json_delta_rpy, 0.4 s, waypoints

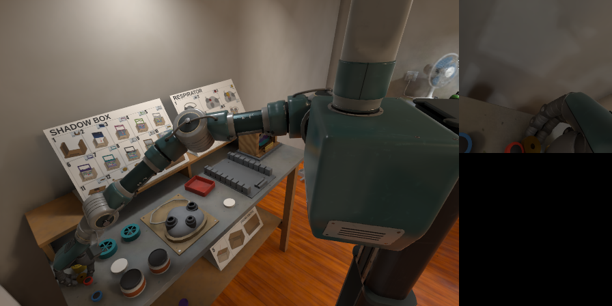R 683 137 855, 3 -1 -100, 77 63 1, 20, tips 15 29 124, 24 64 125, 6 63 125, -10 40 65, -21 39 59. Base. Camera 168 385 1447, 22 -84 -50, -97 -23 -4

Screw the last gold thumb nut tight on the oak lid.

{"arm": {"position": {"x": -0.4, "y": -0.1, "z": 21.1}, "grip": 0.04, "thumb": {"thumb_x": 1.2, "thumb_y": 13.0, "thumb_z": -3.4}, "index": {"index_x": -0.9, "index_y": -6.1, "index_z": -1.4}, "middle": {"middle_x": 0.1, "middle_y": -6.2, "middle_z": -2.4}, "ring": {"ring_x": 0.0, "ring_y": 0.0, "ring_z": -4.3}, "little": {"little_x": 1.1, "little_y": 1.0, "little_z": -4.1}}, "base": {"forward": -0.1, "left": -0.1, "turn_left": 0.0}}
